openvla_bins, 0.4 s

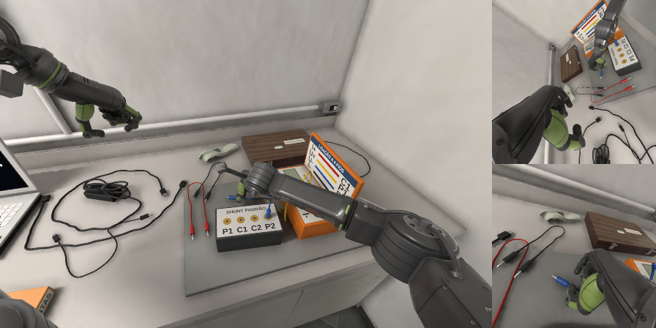R -25 105 673, -32 71 62, 13 -62 77, 11, tips 17 28 106, 17 66 108, 6 43 75, -10 40 66, -22 39 60. L -299 -68 450, -15 68 72, -84 29 -45, 23, tips 17 -20 107, 17 -73 108, 6 -44 74, -10 -41 66, -22 -39 60. Base. Camera 1440, 0 -78 -63

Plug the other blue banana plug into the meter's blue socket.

124 129 120 116 189 116 30 128 128 128 128 128 128 128 128 128 128 128 128 128 128 128 127 128 128 128 128 128 61 128 128 128 128 128 128 128 128 128 128 128 128 128 128 128 128 128 128
